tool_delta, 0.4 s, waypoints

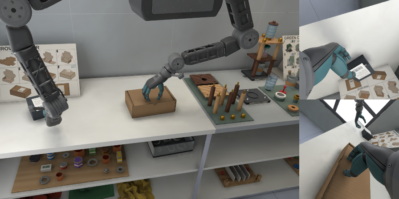R 51 673 1040, -2 100 5, -95 0 -30, 38, tips 15 20 125, 21 73 125, 4 74 125, -12 75 122. L -443 671 888, -54 16 83, -8 -99 14, 49, tips 15 -15 125, 21 -79 125, 4 -79 125, -12 -80 122. Base. Camera 762, 3 55 84, 100 -5 0

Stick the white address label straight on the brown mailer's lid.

R502498506500500500504t501496501i500501500m500500500r500500500 L499494505501500499497t500497500i500503500m500503500r500503500 B500500500
